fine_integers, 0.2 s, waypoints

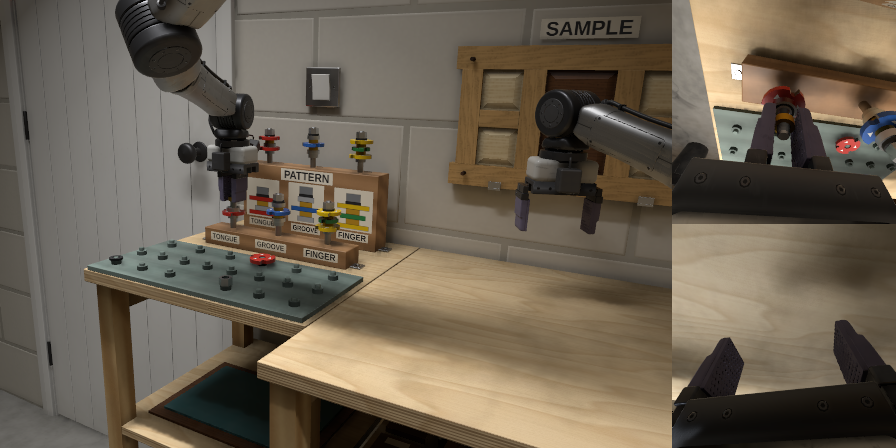R 250 -99 129, 0 0 -100, 0 -100 0, 94. L 480 490 107, 0 0 -100, -40 -92 0, 19. Base. Camera -631 189 325, 97 7 -24, 8 -100 3
25043,-9927,12903,31413,1,0,9400,48029,48953,10664,30748,-6347,-17,1947,0,0,0

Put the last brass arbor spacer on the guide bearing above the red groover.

25043,-9922,12902,31415,1,-2,9400,48019,48967,9576,30770,-6343,-31,964,0,1,-4
